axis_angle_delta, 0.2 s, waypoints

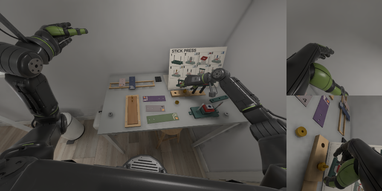R 608 -256 76, 40 -6 -91, 15 99 0, 37, tips 15 11 125, 15 83 126, 6 44 74, -10 40 66, -21 39 59. L 491 299 458, 85 -53 -5, -53 -85 4, 96, tips 15 12 123, 21 -106 124, 4 -106 125, -13 -107 122, -28 -104 102. Base. Camera 99 7 576, 63 6 -78, 10 -100 0

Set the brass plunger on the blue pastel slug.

right position: 0.1 0.0 -0.8; rotation: 0.07 -0.66 -0.75 0.7; gripper: 3.1; thumb: 0.0 0.4 0.0; index: 0.0 -0.4 0.0; middle: 0.0 0.0 0.0; ring: 0.0 0.0 0.0; little: 0.0 0.0 -0.1
left position: 0.1 0.0 0.0
base: 0.0 0.0 0.0
